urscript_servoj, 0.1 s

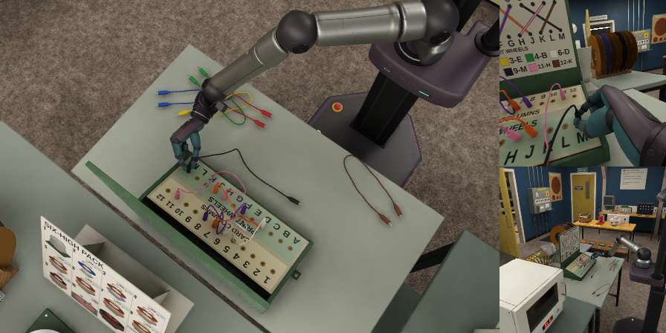R joints 44 86 -5 56 -65 -61 88, 671 -345 900, 62 56 -55, 78 -51 37, 0, tips 19 36 124, 17 57 126, 6 45 63, -10 43 56, -22 42 51. Torso joints 790. Base. Camera 910 75 2192, -25 -20 -95, -61 80 -1
servoj([0.7678, 1.4926, -0.0822, 0.9712, -1.1377, -1.0583, 1.5387])
rq_move(254)
set_thumb([0.019, 0.036, 0.124])
set_index([0.017, 0.057, 0.126])
set_middle([0.006, 0.045, 0.063])
set_ring([-0.010, 0.043, 0.056])
set_little([-0.022, 0.042, 0.051])
set_torso([0.790])
set_base([0.000, 0.000, 0.0000])

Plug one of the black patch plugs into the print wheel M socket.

servoj([0.7682, 1.5226, -0.0699, 0.9558, -1.1147, -1.0614, 1.4898])
rq_move(255)
set_thumb([0.017, 0.057, 0.116])
set_index([0.020, 0.035, 0.116])
set_ring([-0.011, 0.043, 0.056])
set_little([-0.021, 0.041, 0.051])
set_base([0.000, 0.000, 0.0001])
